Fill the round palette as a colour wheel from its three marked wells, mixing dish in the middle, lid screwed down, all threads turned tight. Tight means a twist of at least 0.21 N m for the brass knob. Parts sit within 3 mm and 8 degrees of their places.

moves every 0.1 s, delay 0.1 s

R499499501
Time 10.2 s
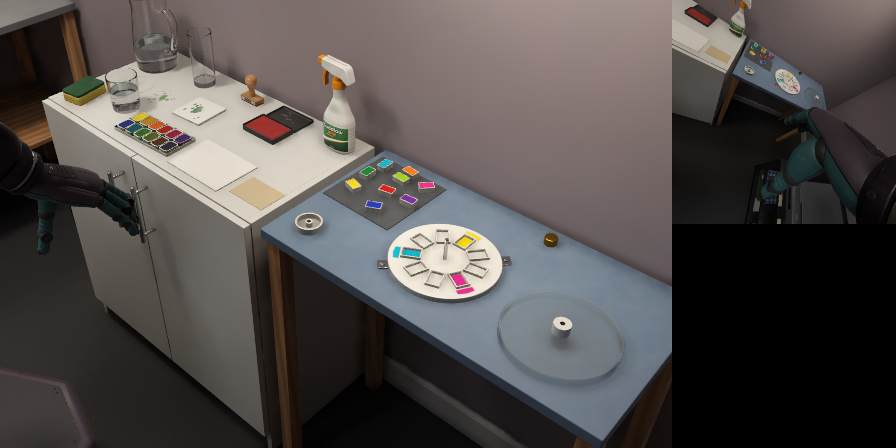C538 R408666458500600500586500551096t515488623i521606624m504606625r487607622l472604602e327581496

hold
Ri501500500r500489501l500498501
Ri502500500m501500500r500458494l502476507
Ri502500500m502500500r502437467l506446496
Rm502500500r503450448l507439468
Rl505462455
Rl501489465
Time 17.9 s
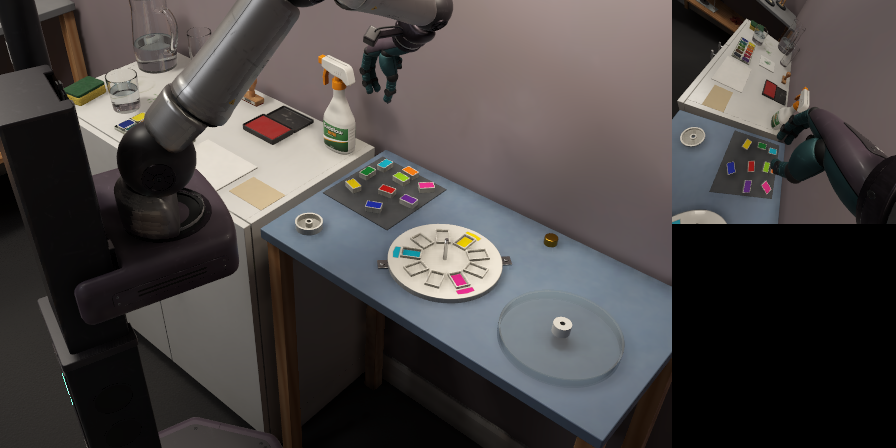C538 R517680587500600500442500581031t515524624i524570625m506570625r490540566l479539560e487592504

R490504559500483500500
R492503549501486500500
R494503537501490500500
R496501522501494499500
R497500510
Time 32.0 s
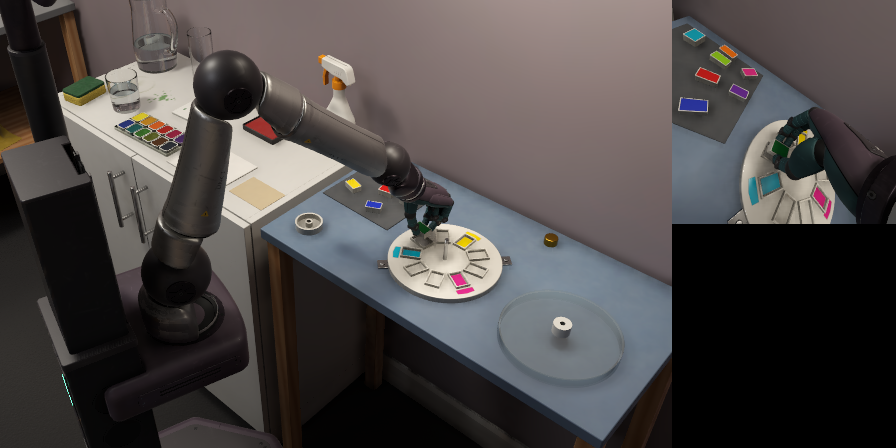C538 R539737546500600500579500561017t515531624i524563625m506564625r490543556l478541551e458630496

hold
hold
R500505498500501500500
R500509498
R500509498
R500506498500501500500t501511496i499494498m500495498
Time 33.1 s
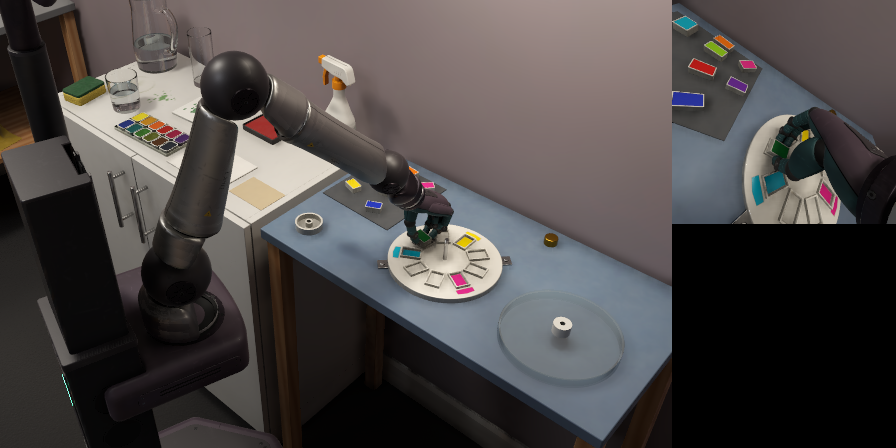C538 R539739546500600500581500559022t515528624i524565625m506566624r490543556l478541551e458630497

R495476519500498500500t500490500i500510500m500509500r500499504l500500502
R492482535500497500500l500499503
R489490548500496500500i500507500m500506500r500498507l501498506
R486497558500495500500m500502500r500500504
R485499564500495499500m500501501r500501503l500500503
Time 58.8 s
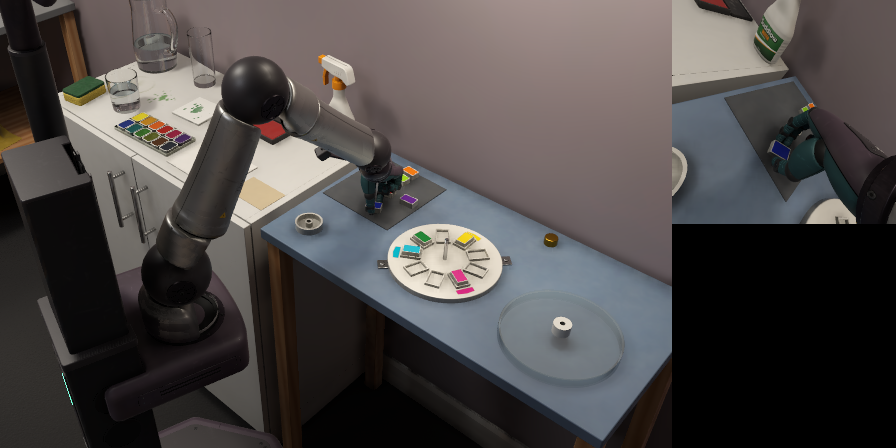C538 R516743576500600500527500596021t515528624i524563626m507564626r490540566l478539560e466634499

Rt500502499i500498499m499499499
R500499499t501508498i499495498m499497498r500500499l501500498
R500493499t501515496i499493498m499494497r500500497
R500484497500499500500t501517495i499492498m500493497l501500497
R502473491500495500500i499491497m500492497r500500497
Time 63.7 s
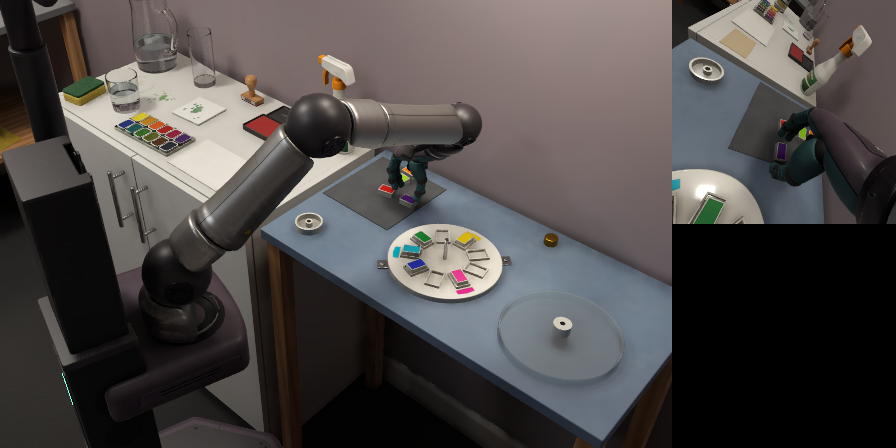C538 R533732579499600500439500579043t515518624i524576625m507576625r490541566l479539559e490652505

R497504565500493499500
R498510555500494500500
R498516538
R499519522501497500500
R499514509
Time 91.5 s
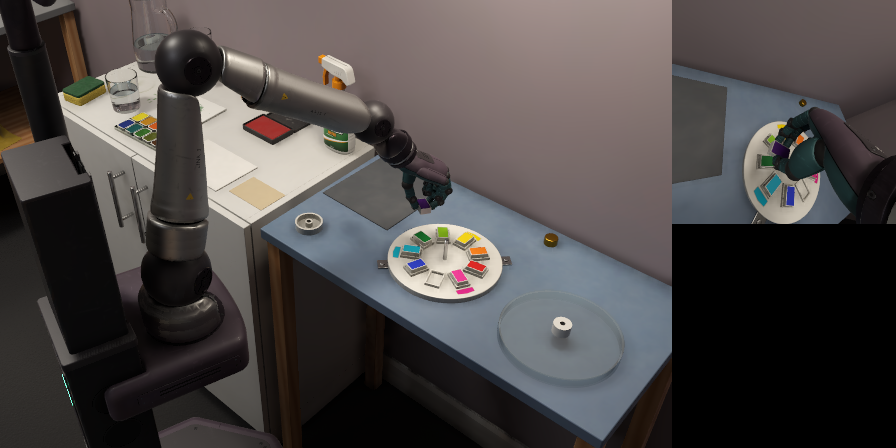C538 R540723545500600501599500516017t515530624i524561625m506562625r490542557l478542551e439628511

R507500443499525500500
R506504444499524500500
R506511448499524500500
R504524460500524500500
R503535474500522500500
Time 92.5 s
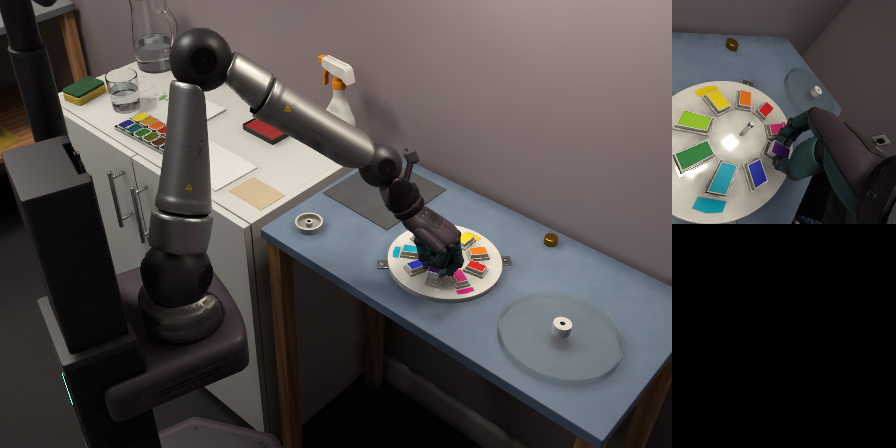C538 R543737518500600500592500461017t515530624i524561625m506562625r490543556l478542551e443636528

R500500499
hold
hold
R500501499500501500500
R501504499500502500500
R501506499
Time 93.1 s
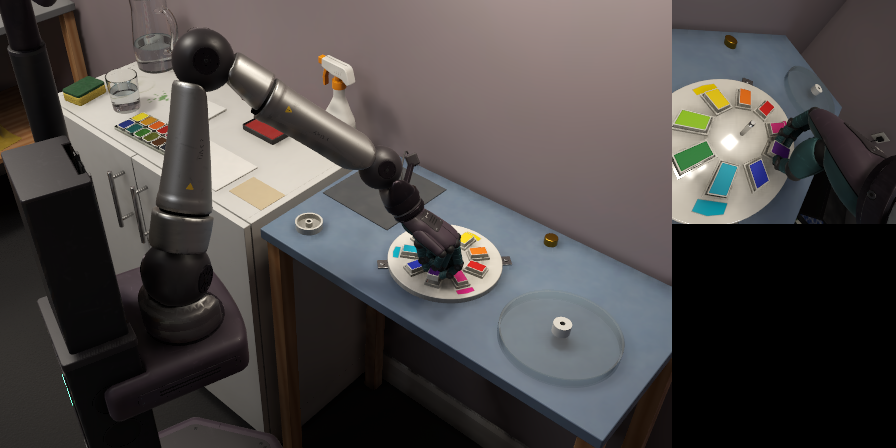C538 R543738518500600499592500460017t515530624i524561625m506562625r490543556l478542551e443636528

R501507499501502500500
R500506498
R499504498t502513496i499493498m500494498
Rt501504499i499498499m500498499
Rt500499500i500501500m500501500
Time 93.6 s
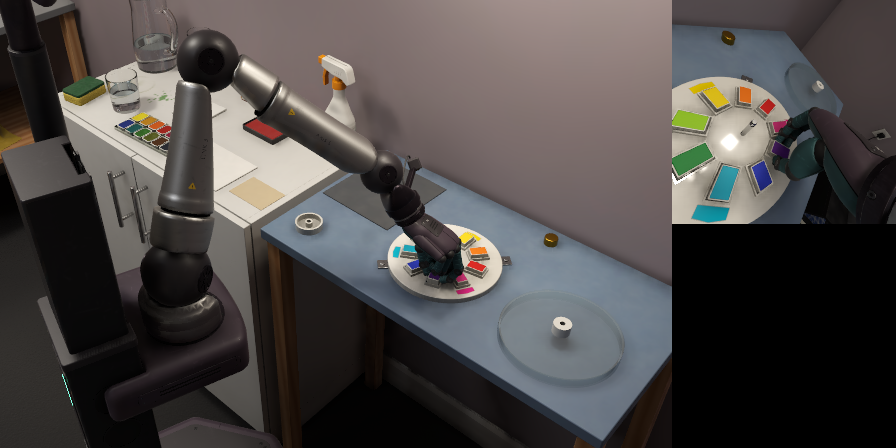C538 R543740517500600500591500459018t515529624i524562625m507562625r490543556l478542551e445637530

R499494499t500497500i500503500m500503500
R498485500500499500500t500496500i500505500m500505500
R492474504500494499500
R484468511500488499500t500496500i500507500m500506500r500498502l500499501
R472474520500483500500t500485500i500517500m500516501r500498506l501498505
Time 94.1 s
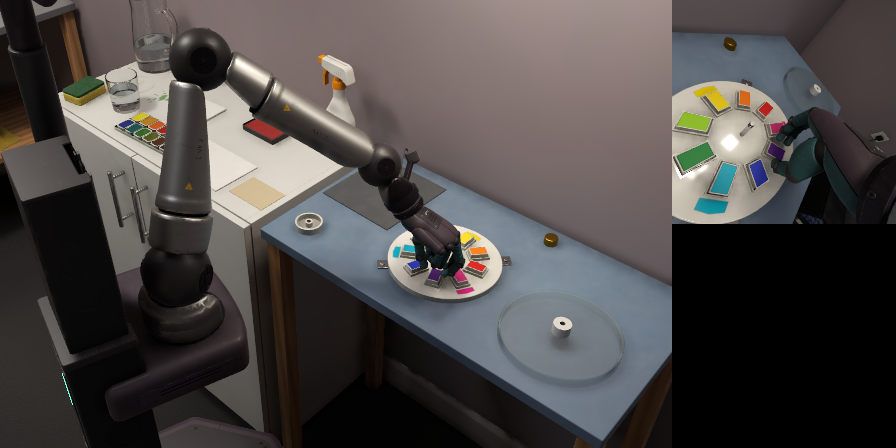C538 R541733519500600500593500464029t515524624i524568625m507568625r490542556l478542551e440634525

R462484527500480500500t500482500i500520500m500519501r500500505l500499504
R453494532500479501500m500515500r500499503l501498504
R449498535500477500500r500500502l501498503
R447499537500476500500r500500502l501499503
R447500537500476500500r500500502
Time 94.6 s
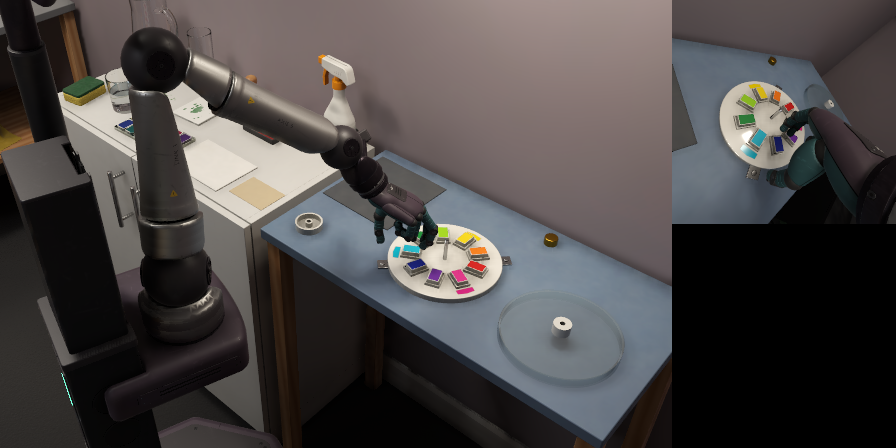C538 R523729532501600500600499494066t515507624i524588625m507587625r490541563l479538558e426627509

R454500532500480501500r500500502e494491451
R462500525500484501500r500500502l500500501e509493448
R469501520500487501500e531495437
R472501519500487501500r500500502
R467500524501484500500
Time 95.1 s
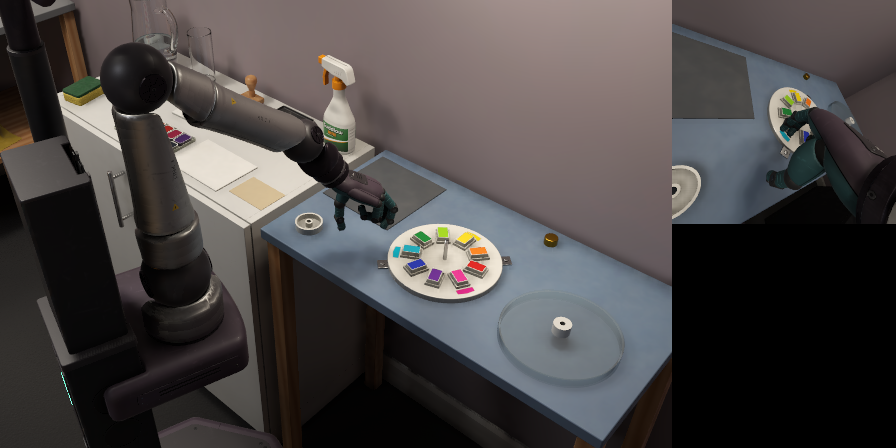C538 R506730544500600499598500518067t515506624i524588625m507588625r490541565l479539559e430625486

R459499531501480500500e518502469
R452498535501478500500e507502483
R450500536500477500500
R454510532500478500500
R462520526500480500500
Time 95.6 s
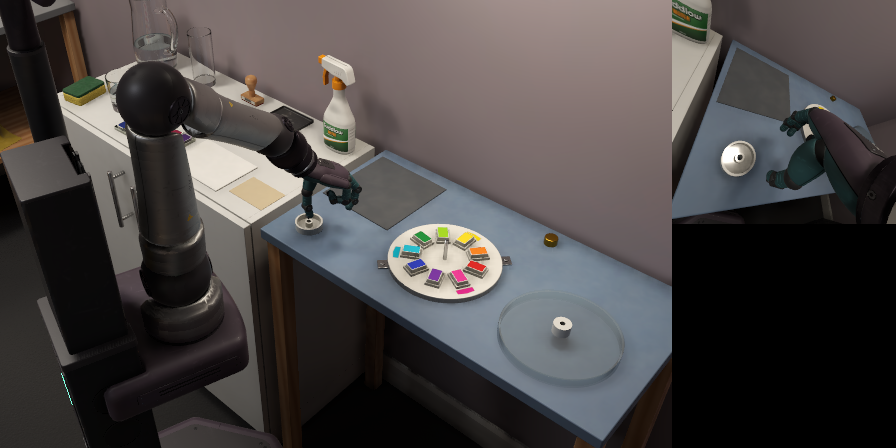C538 R488730558500600500588500547067t515506624i524588625m507588625r490541566l479539559e434625479

R474525517500484500500
R486524509500489500500
R495517503
hold
R500503499501499501500
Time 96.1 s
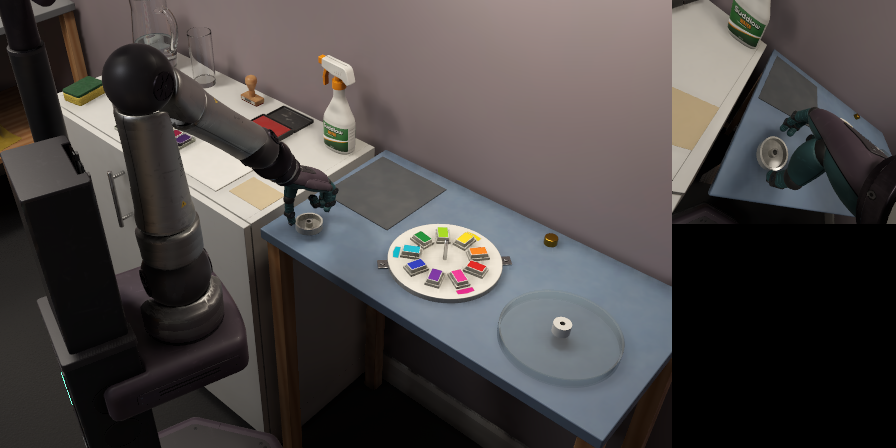C538 R482739562501600499580500560067t515506624i524588625m507588625r490541566l479539559e426625492

hold
hold
hold
hold
R500503499
R501507498
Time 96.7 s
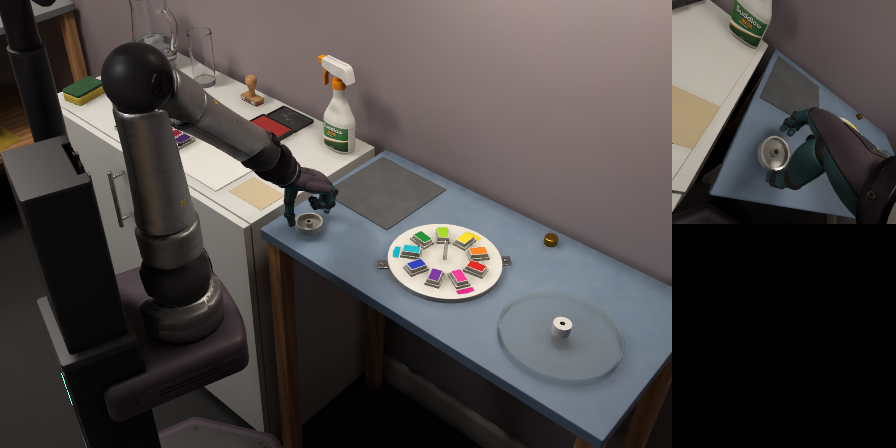C538 R482739562500600500580500560067t515506624i524588625m507588625r490541566l479539559e426625492

R501511499
R501512499
R500509499
hold
R500502499
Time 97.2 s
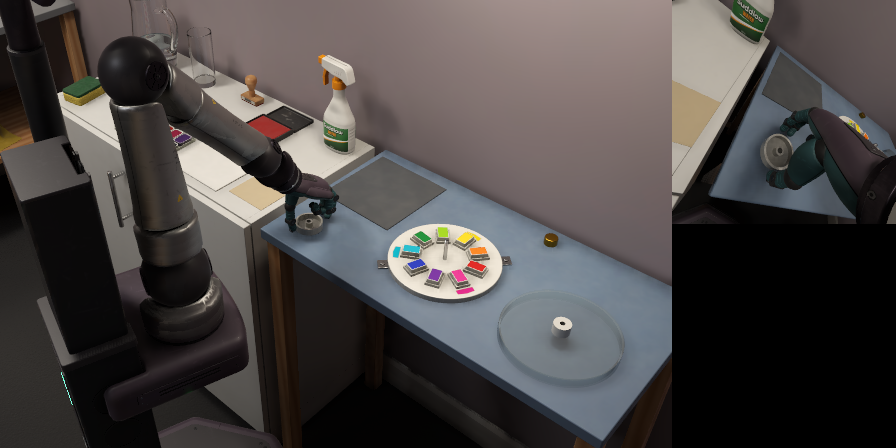C538 R482743562500600500580500560067t515506624i524588625m507588625r490541566l479539559e423625499

R500501499e503500500
Re506499497
Re509499494
hold
Re509499494
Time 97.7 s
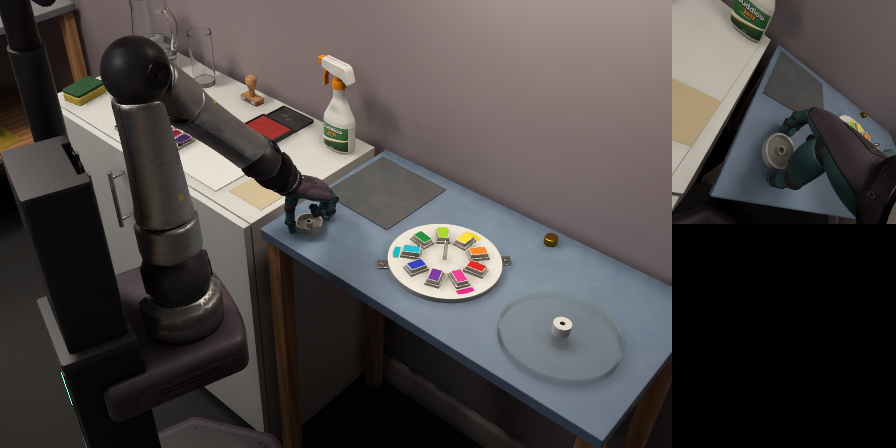C538 R482744562500600500580500560067t515506624i524588625m507588625r490541566l479539559e425625498

hold
Re509499494
hold
Re508499495
hold
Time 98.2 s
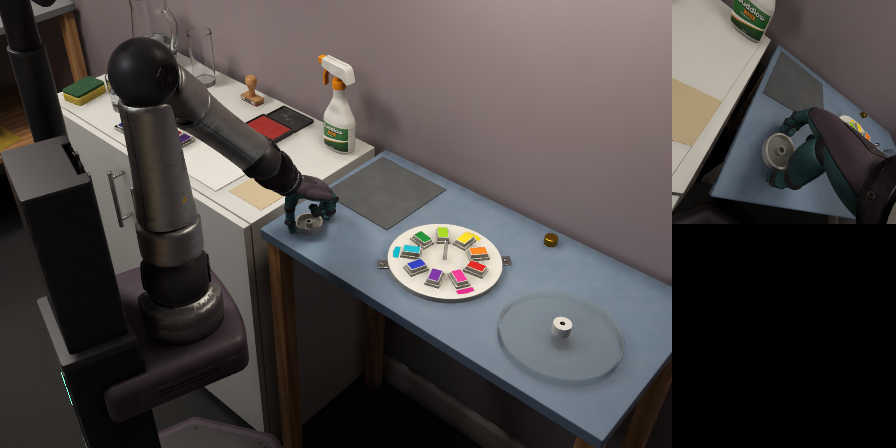C538 R482744562500600500580500560067t515506624i524588625m507588625r490541566l479539559e428625496

Re507499495
hold
Rt500506500i500492500m500492500
R500500499i500489500m500490500e504500498
Ri500495500m500495500
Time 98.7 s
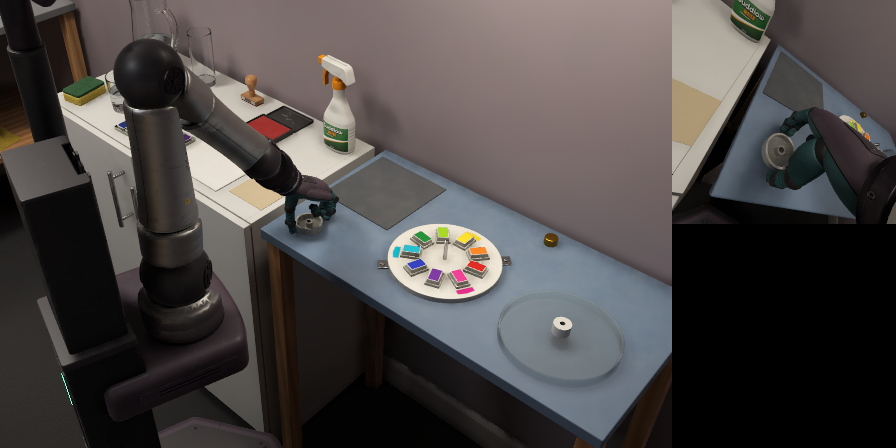C538 R482744562500600500580500560060t515509624i524583625m507583625r490541566l479539559e430625495

Rt500504500i500496500m500496500
Rt500505500i499498500m500498500r500500499
Rt501512499i499495499m499495499r500500497l500501498
R500500499t501518498i499492499m499492498l501500497
Rr500500497l501501497
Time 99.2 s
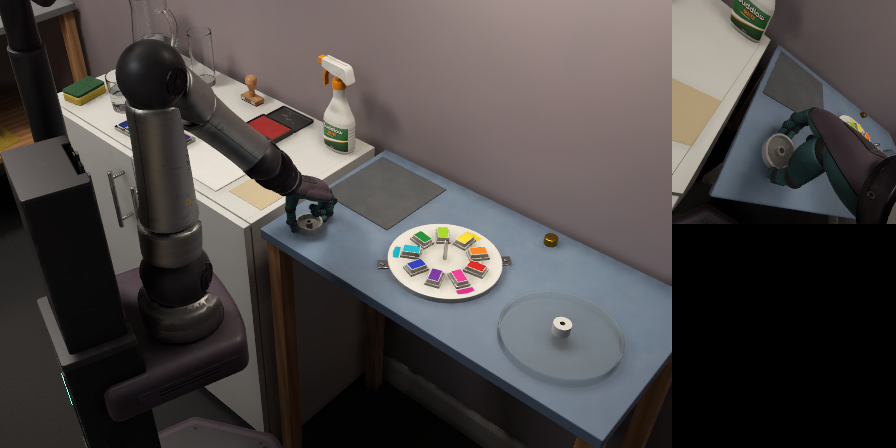C538 R482744562500600500580500560052t515512624i524579625m506579625r491541564l479539558e431625495

R500498499t501518498i499490499m500491498r499500497l501501498
R500490499l500500498
R501479499r500500497l500500498
R501464499l500500498
R505455497r500501497l500501498
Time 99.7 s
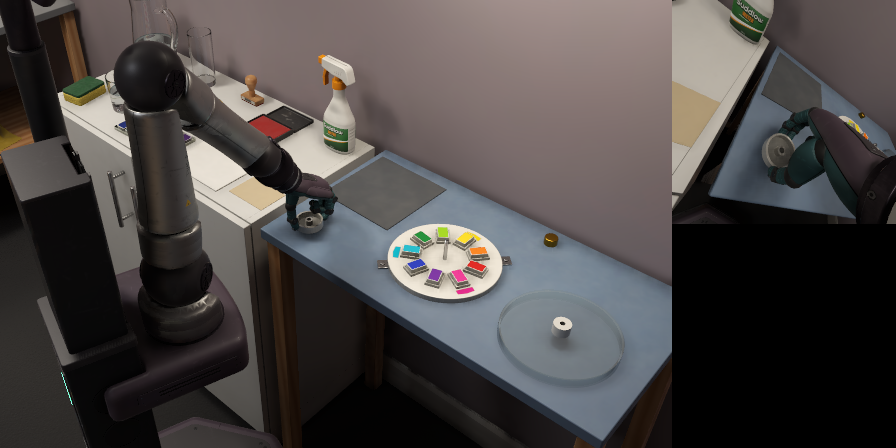C538 R482740562500600500580500560051t515513624i524578625m506579625r490540560l479540554e429625489

R516457492500500500500
R529466485t500518498r500501497l500501498
R543480479
R554490476
R560496473t501517498i499491499r499501499l500501499
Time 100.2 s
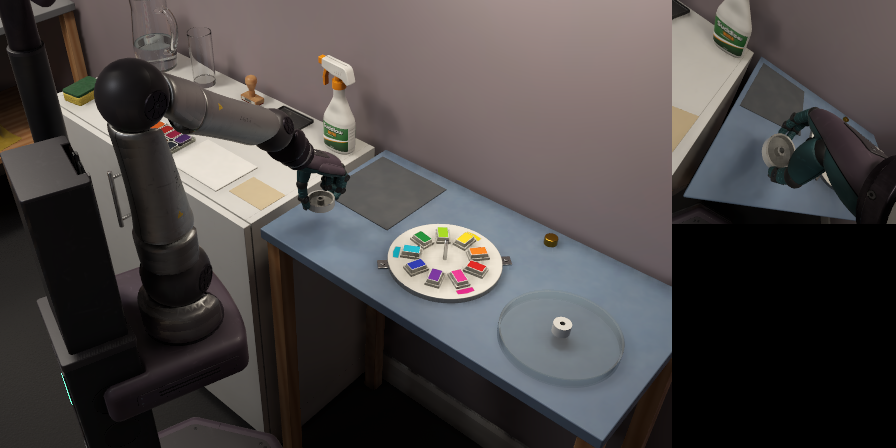C538 R492726557500600500580500560051t514513624i524578625m506579625r490542557l478541551e427625481

R564499471
R566499471
R566499470i499492499r500501500
R566499471
R564499471
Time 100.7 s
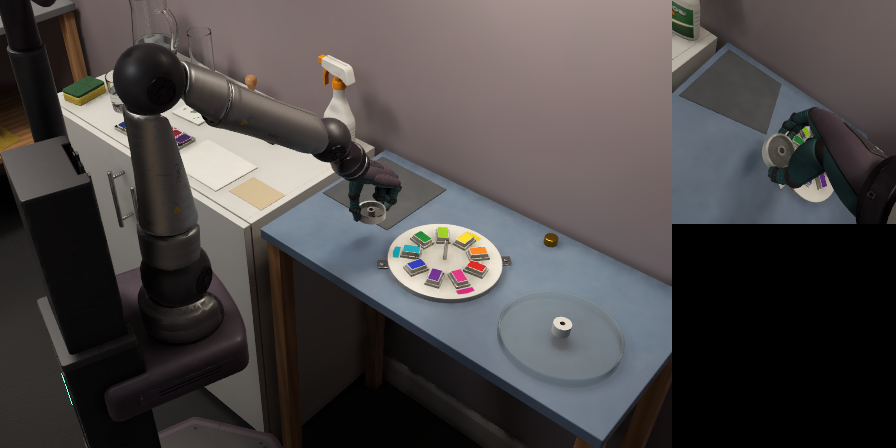C538 R519725546499600500580501559051t514512624i524578625m506579625r490543556l478542551e434625496

R561499473
R555499475
R546500479
R537501483
R528502487
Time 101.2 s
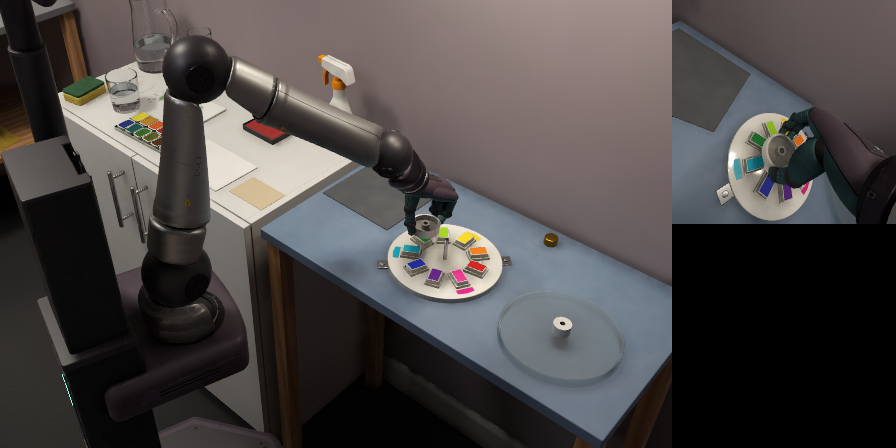C538 R542726536500600500580500560051t514513624i523578625m506579625r490543556l478542551e449629506

R520503490
R511503493
hold
R501500498
hold
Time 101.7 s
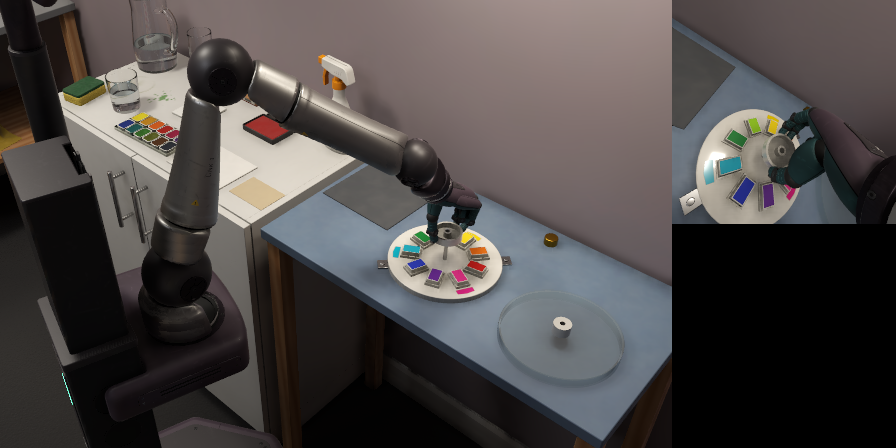C538 R549727532500600500580500560051t514512624i523578625m506579625r490543556l478542551e453630507

hold
R499501500
R499502501
R499504501
R500504500
R500505500
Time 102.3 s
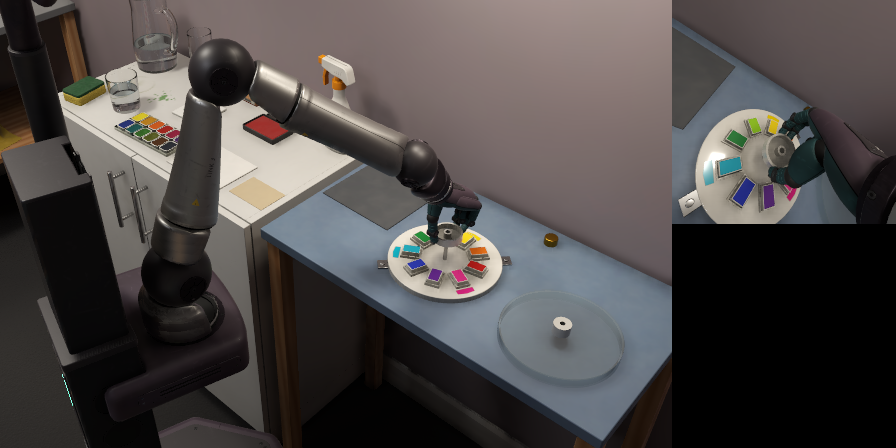C538 R549728533500600500580500560051t514513624i523578625m506579625r490543556l478542551e454631507

R500506499
R499511499
R499515499
R499520499
R500522499
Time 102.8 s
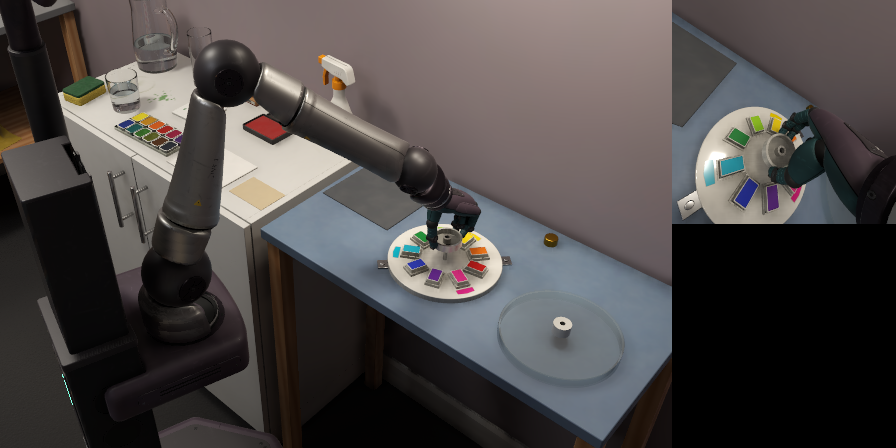C538 R549732533500600500580500560051t514513624i523578625m506579625r490543556l478542551e457632508

R500523499
R499520499
R499514499
R499508499t500512499i500494500m501494499
Rt500504500i500498500m500498500
